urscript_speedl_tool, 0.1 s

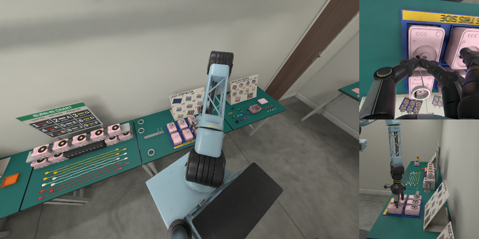R 208 1042 697, -10 99 -4, -92 -11 -38, 0, tips 0 -12 175, 30 94 176, 0 8 178, -30 94 177. Camera 1934, 0 80 60, 100 0 0

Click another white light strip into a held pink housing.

speedl(in_tool([-0.001, -0.003, -0.003, 0.00, 0.00, 0.00]), a=5)
rq_move(255)
set_thumb([0.000, -0.015, 0.003])
set_index([0.000, 0.000, 0.000])
set_middle([0.000, 0.000, 0.000])
set_ring([0.000, 0.000, 0.000])
